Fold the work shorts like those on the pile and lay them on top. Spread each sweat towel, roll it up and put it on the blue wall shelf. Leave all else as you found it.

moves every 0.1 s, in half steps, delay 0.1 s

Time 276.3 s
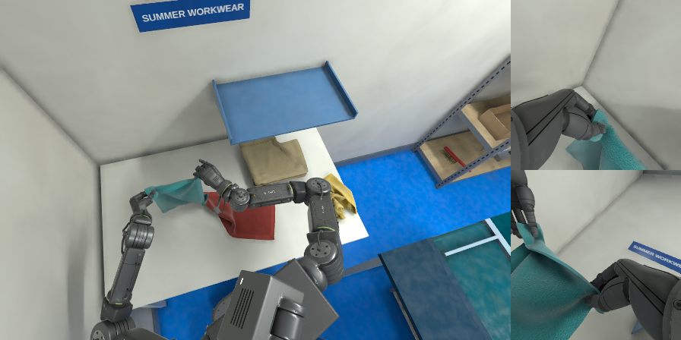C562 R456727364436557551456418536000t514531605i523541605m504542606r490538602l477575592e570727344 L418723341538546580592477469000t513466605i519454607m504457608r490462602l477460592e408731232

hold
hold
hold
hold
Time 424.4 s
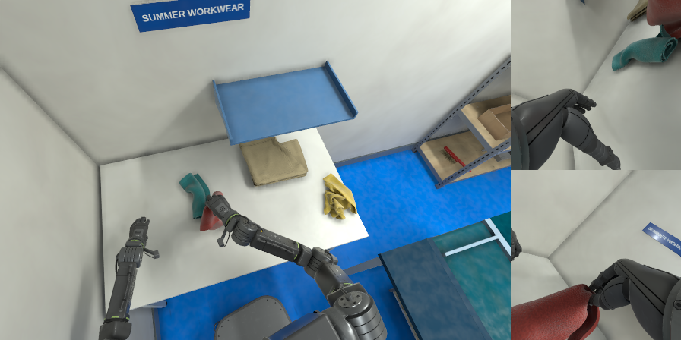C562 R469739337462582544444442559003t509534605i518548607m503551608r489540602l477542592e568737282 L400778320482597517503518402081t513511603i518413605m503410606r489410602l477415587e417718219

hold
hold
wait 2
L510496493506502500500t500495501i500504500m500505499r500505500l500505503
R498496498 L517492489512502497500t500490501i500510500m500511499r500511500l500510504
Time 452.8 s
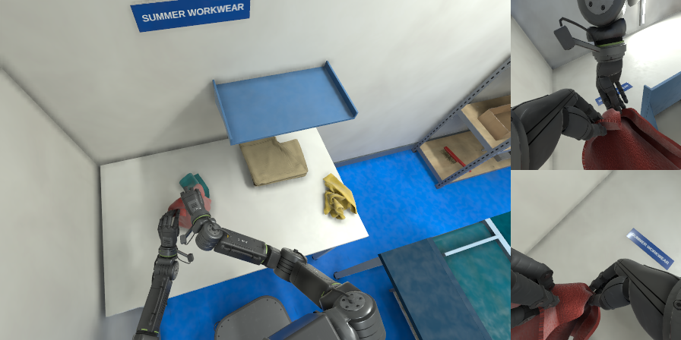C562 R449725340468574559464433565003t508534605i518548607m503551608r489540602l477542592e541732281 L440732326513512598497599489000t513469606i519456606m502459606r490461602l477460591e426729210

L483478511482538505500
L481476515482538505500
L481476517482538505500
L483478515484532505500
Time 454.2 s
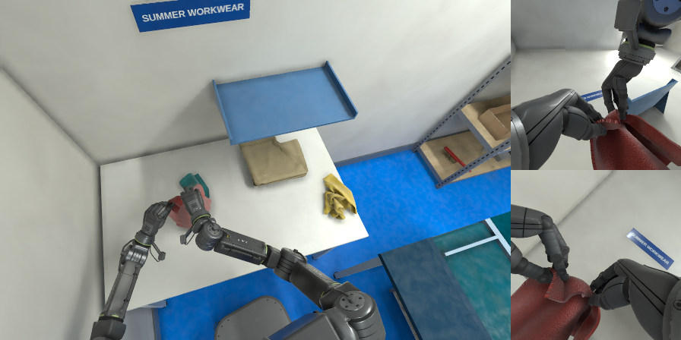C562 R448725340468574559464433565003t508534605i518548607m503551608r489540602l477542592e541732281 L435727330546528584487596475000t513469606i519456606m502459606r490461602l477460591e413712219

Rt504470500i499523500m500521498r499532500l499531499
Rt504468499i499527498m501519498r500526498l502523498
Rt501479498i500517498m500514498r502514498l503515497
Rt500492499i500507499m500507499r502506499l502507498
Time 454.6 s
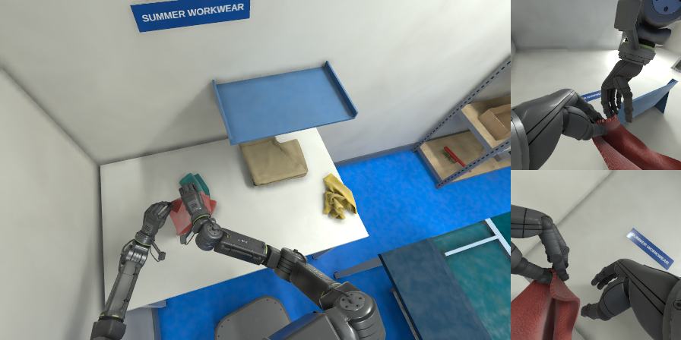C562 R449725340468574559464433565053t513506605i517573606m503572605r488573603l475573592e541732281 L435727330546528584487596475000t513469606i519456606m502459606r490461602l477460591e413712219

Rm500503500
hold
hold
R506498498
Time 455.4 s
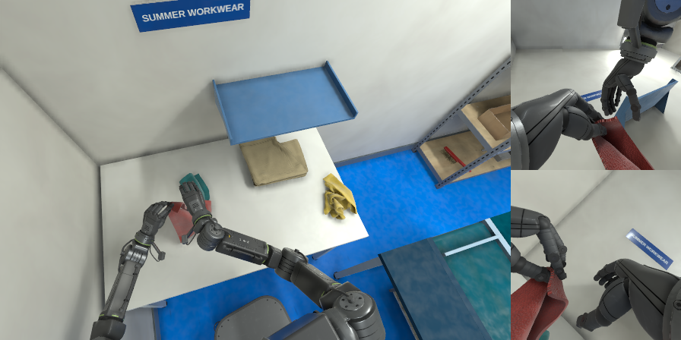C562 R451723339467574559464433565062t512502605i517577605m503576605r490576602l476578591e545733283 L435726330546528584486596475000t513469606i519456606m502459606r490461602l477460591e413711220

R575482483504486502500 L507486508492506505500
R579488480504484502500e589514508 L507484508492506505500
R578498476504482504500 L507482508494506504500
R576506474504480504500 L506482506494506504500
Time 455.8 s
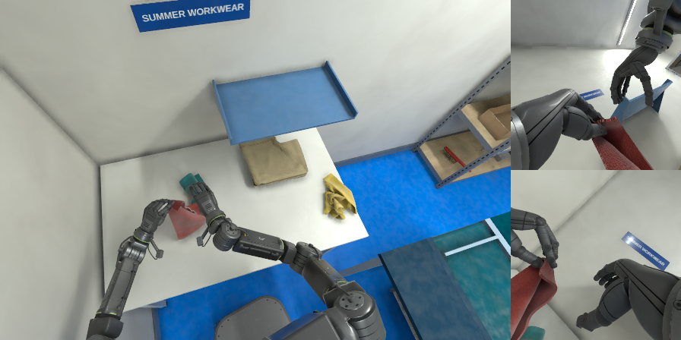C562 R462721336462572558460431560062t512502605i517577605m503576605r490577602l476578591e560735286 L436724332549533581483594472000t513469606i519456606m502459606r490461602l477460591e412708221

R574518473502480504500 L506482506492508505500
R570530473502480504500 L507482508492508507500
R566540475502482504500 L507484508492508505500
R560548476502482502500 L507482508494506504500
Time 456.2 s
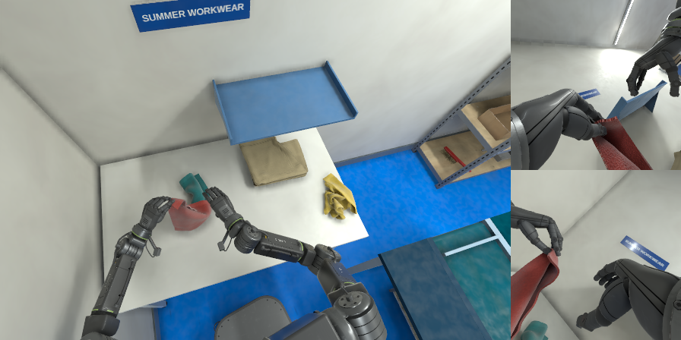C562 R474724332454570554455429554062t512502605i517577605m503576605r490577602l476578591e577736283 L437722333551537578479593469000t513469606i519456606m502459606r490461602l477460591e410704223

R554554476504484502500 L507484508494506504500
R548560476502484502500 L505482508494506504500
R544564477502486502500 L504482506492506505500
R540568477502486502500 L504482506492506507500
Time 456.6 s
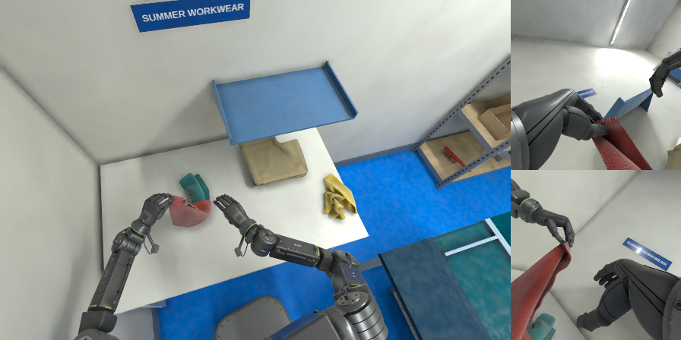C562 R482733328448569551451427548062t512502605i517577605m503576605r490577602l476578591e590736277 L437719334553541574476591467000t513469606i519456606m502459606r490461602l477460591e410701225

R535570479502488502500 L504482506492506507500
R531568480502488502500 L505484508494506504500
R525560482502490502500 L504486506494506504500
R519548485502492502500 L504488504
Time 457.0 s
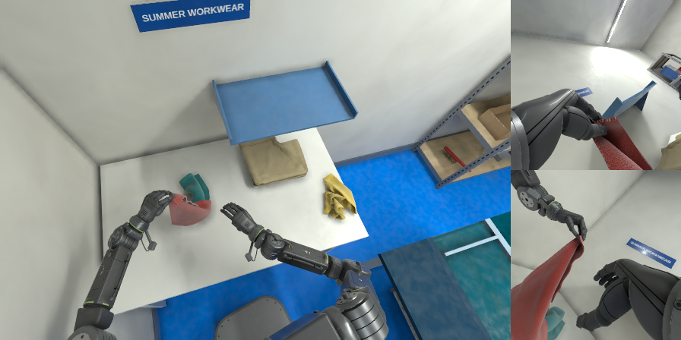C562 R488745325444567548448426544062t512502605i517577605m503576605r490577602l476578591e596737269 L438717336554546571472589464000t513469606i519456606m502459606r490461602l477460591e409697227

R511530489
R506514494500498500500
L502498498500502500500
hold
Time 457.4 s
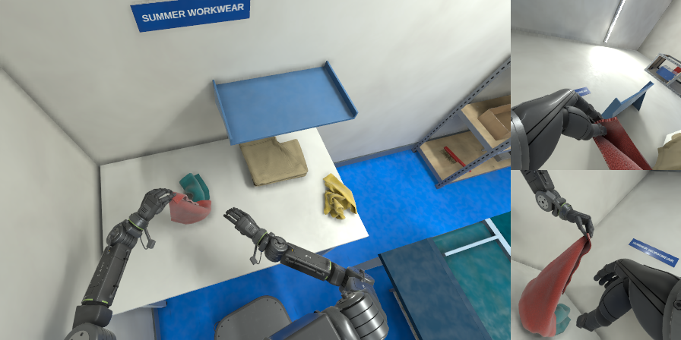C562 R490750324442567546448426542062t512502605i517577605m503576605r490577602l476578591e597738266 L438716336555547569471588463000t513469606i519456606m502459606r490461602l477460591e409696228

hold
hold
hold
hold
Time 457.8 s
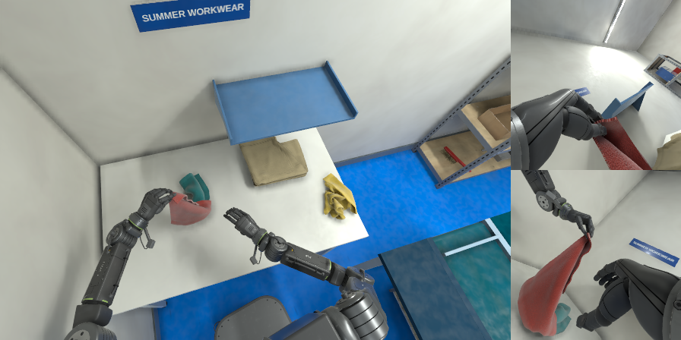C562 R490750324442567546448426542062t512502605i517577605m503576605r490577602l476578591e597738266 L438716336555547569471588463000t513469606i519456606m502459606r490461602l477460591e409696228

hold
hold
hold
hold
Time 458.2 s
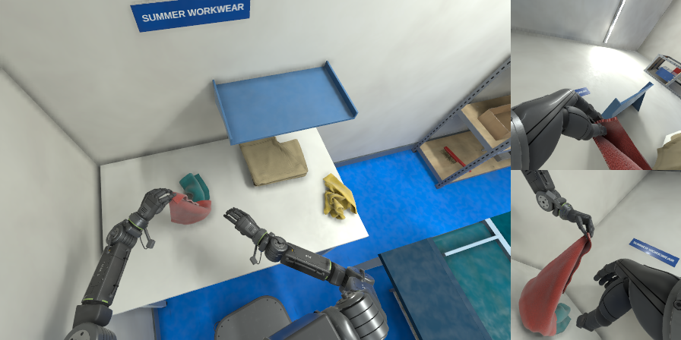C562 R490750324442567546448426542062t512502605i517577605m503576605r490577602l476578591e597738266 L438716336555547569471588463000t513469606i519456606m502459606r490461602l477460591e409696228

hold
R500500502496502504500t500504500i500496500m500496500r500496500l501497501e496500506 L504496502500498500500
R499502508490504507500i500498500m500499500e492502505 L507496508
R497506516485508511500t501510500i500496500m500497500e484506499 L509496513500496500500
R496508522479510514500t501500500i501500500m500499500 L511496519500494502500
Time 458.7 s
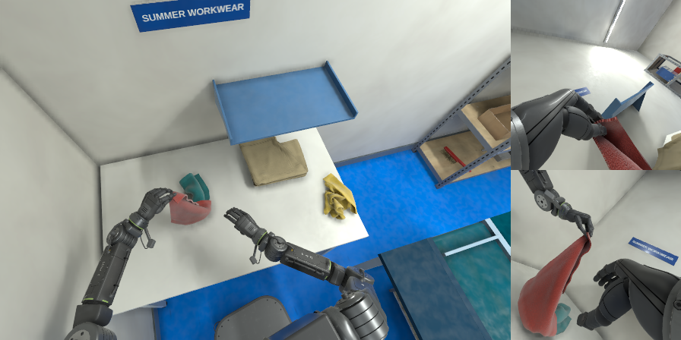C562 R489750325441567545450426545056t512505605i517574605m503574605r490573602l477575592e596739266 L439716337555547569471588463000t513469606i519456606m502459606r490461602l477460591e410696229

R496510526477512516500t500506500i500496500m500497500l500499500 L514494521500494502500
R496510528475514518500t500498500i500499500m500499500 L514494523500494500500
R494510529475514518500 L514492523500494500500
R494510529475514518500 L514494523500492500500
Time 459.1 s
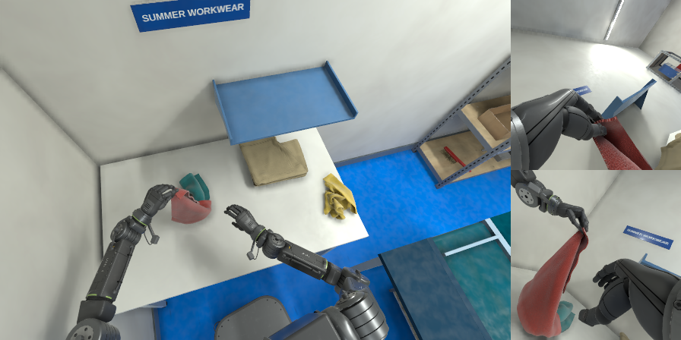C562 R488752329438567540460429558050t513509605i518571605m503572605r490573602l477574592e592741265 L440715341552547571472588462000t513469606i519456606m502459606r490461602l477460591e411697232

R494510529475514518500 L514494523500492500500
R494510529475514518500 L512494523500492500500
R494512529475514518500 L514494523500494500500
R496510526475514518500 L514494523500494500500
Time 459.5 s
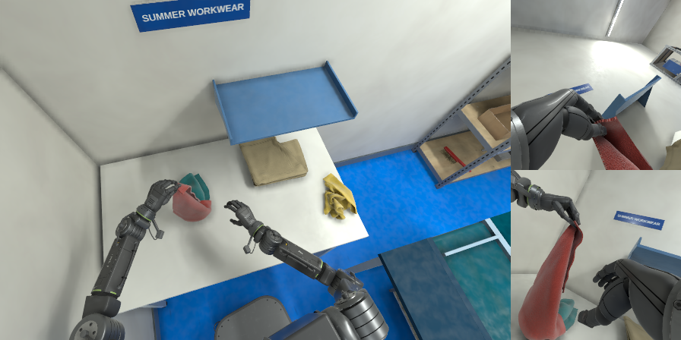C562 R487754334434566535472435570052t513507605i518572605m503572605r490573602l477574592e587742264 L442715345549547573474588461000t513469606i519456606m502459606r490461602l477460591e413698234

R496512526475514518500 L514494523500494500500
R496510526475514518500 L514494523500492500500
R494510529475512518500 L514492523500492502500
R494510529475512518500 L514494523500492502500
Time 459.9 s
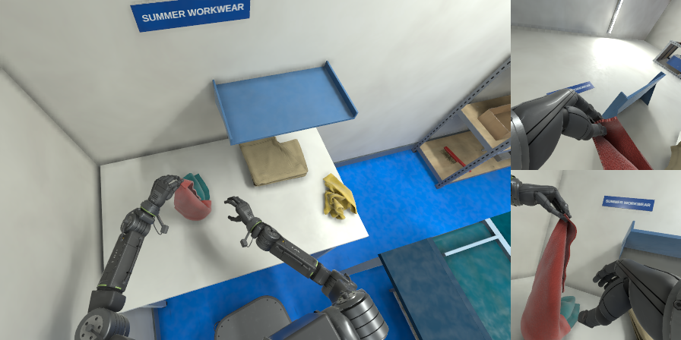C562 R486756339430564531484443581052t513507605i518572605m503572605r490573602l477574592e582744264 L444714350547547575475588460000t513469606i519456606m502459606r490461602l477460591e415698237

R494510529475514518500 L514494523502494500500
R496512528475514518500 L514494523502494500500
R494512527475514516500 L514494523500494500500
R494510527475514518500 L514492523500492500500
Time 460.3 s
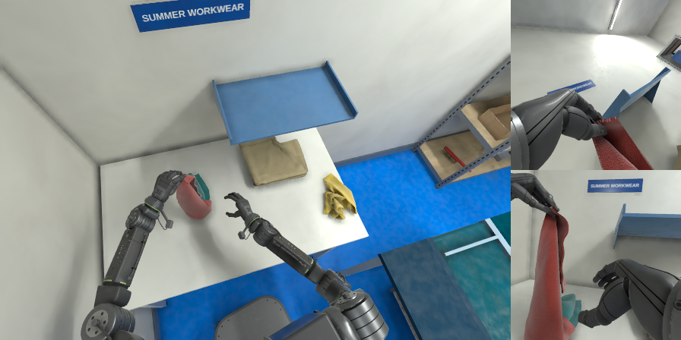C562 R484758344425561527496455589052t513507605i518572605m503572605r490573602l477574592e577744265 L446713354544547577477588459000t513469606i519456606m502459606r490461602l477460591e418699240

R494510527473514518500 L514492523500492500500
R494510529475514518500 L514494523500492500500
R494510529475512518500 L514494523
R496512526475512516500 L514494523500494500500
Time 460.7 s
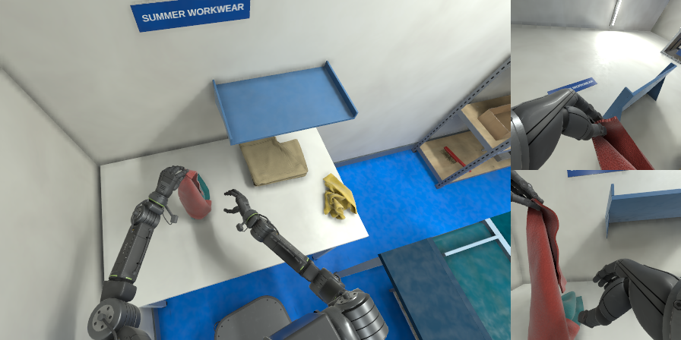C562 R483760349421557525507469595052t513507605i518572605m503572605r490573602l477574592e572744266 L448713359541547578479588458000t513469606i519456606m502459606r490461602l477460591e421699243

R496510522479512514500 L511494519500494500500
R497506516483510511500 L509494513
R499504510 L505496508
hold
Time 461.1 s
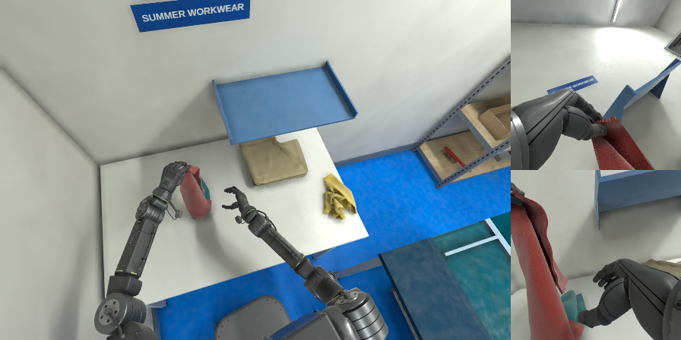C562 R482761352419553523515481597052t513507605i518572605m503572605r490573602l477574592e568744267 L449712362539547579480588457000t513469606i519456606m502459606r490461602l477460591e423699246

hold
hold
hold
hold
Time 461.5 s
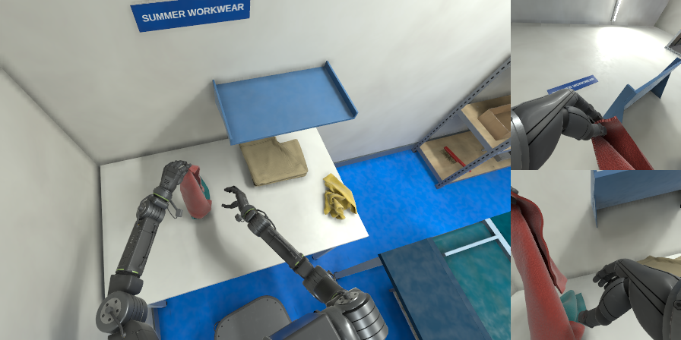C562 R482762353418553523516482597052t513507605i518572605m503572605r490573602l477574592e568744267 L449712363538547579480588457000t513469606i519456606m502459606r490461602l477460591e424699246

hold
hold
hold
hold
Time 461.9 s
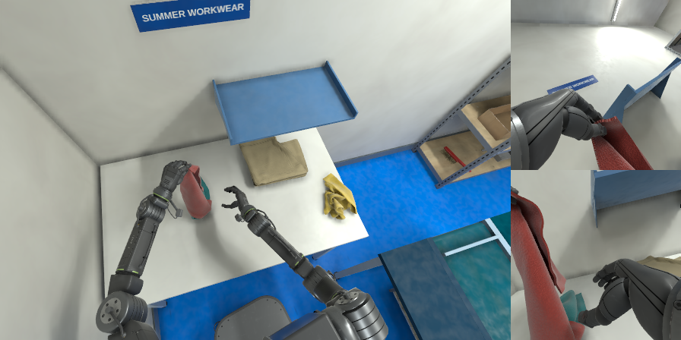C562 R482762353418553523516482597052t513507605i518572605m503572605r490573602l477574592e568744267 L449712363538547579480588457000t513469606i519456606m502459606r490461602l477460591e424699246

L502498496
hold
hold
hold
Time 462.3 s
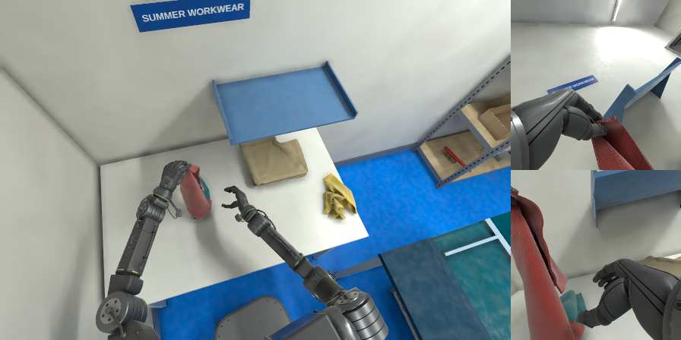C562 R482762353418553523516482597052t513507605i518572605m503572605r490573602l477574592e568744267 L449712362538547579480588457000t513469606i519456606m502459606r490461602l477460591e424699246

hold
hold
hold
hold
